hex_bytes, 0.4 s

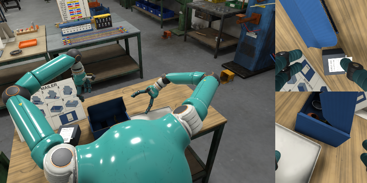R -41 798 947, -75 62 -24, -56 -40 72, 126, tips 0 -74 145, 12 72 146, -12 71 147. L -332 607 820, -2 100 4, -14 3 -99, 59, tips 0 39 145, 12 -37 146, -12 -37 147. Base. Camera 1739, -4 59 80, 100 7 0

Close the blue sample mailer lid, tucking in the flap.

7308D59227BBDAEE33000800800800800800800800800800B2B4358B27A783837D874800800800800800800800800800800800800
